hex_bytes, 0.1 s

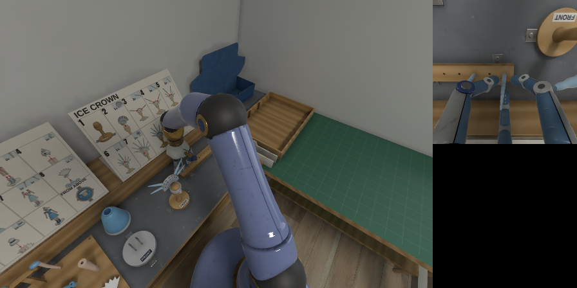R -153 662 494, 1 100 0, -93 1 -36, 25, tips 0 -20 147, 18 10 147, -18 10 147. Base. Camera 726, 0 73 69, 100 0 0

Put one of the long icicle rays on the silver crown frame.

7FE7F3822800800800D6280081A8007E77F280081A7F3800800800800
